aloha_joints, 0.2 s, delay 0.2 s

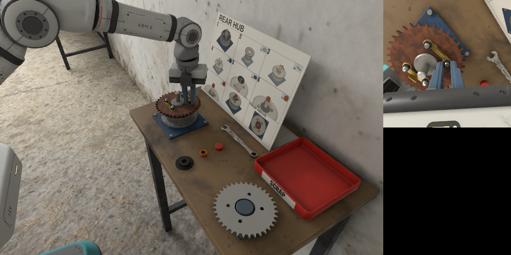R joints -9 50 63 0 67 -50, 737 107 96, 0 0 -100, 86 -51 0, 12. Torso joints 483. Base. Camera 498 -594 605, 25 72 -65, 93 -36 -4
[-0.157, 0.873, 1.102, 0.001, 1.169, -0.876, 0.11, 0.483, 0.000, 0.000, 0.000]

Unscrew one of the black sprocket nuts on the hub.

[-0.157, 0.887, 1.077, -0.003, 1.182, -1.867, 0.08, 0.483, 0.000, 0.000, 0.000]
